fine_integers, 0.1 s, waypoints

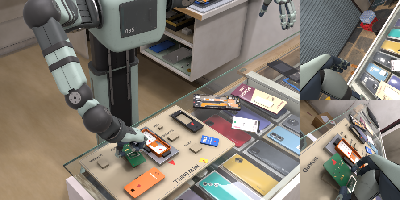R 497 -228 37, 1 -1 -100, -2 100 -1, 24, tips 14 14 91, 13 64 91, 5 38 54, -8 35 48. L 463 281 316, 0 0 -100, -100 0 0, 81, tips 13 10 103, 18 -89 104, 3 -89 105, -11 -90 102. Base. Camera 1192 -572 818, -69 40 -61, 50 87 0
49656,-22811,3662,-236,31274,-119,2373,1362,1446,9074,1340,6407,9110,504,3751,5410,-843,3542,4785,46314,28080,31628,22194,-22196,-20,8060,1261,1029,10332,1774,-8899,10427,336,-8948,10526,-1055,-9014,10208,0,0,0

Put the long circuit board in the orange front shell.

49198,-21273,4897,8229,29910,-622,834,1318,1778,8950,1336,6148,9074,504,3753,5401,-838,3452,4860,46264,28102,31687,22205,-22218,-2,8060,1261,1029,10332,1774,-8899,10427,336,-8948,10526,-1055,-9014,10208,-3,-3,2
